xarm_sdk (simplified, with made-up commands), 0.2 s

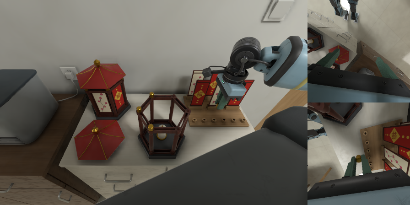R 347 -411 194, 0 0 -100, 92 -39 0, 17. L 270 226 372, 0 0 -100, 0 100 0, 110. Base. Head -23 46. Camera 109 -31 578, 64 -27 -72, -39 -92 0
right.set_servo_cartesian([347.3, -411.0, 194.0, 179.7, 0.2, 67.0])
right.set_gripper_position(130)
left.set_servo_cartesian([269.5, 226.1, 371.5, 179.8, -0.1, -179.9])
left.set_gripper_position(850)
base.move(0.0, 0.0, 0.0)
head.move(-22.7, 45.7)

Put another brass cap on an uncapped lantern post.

right.set_servo_cartesian([376.8, -369.1, 208.0, 179.7, 0.0, 66.9])
right.set_gripper_position(0)
left.set_servo_cartesian([269.6, 226.2, 371.8, 179.9, -0.1, -179.9])
base.move(-0.1, -0.1, 0.0)
head.move(-22.6, 45.7)
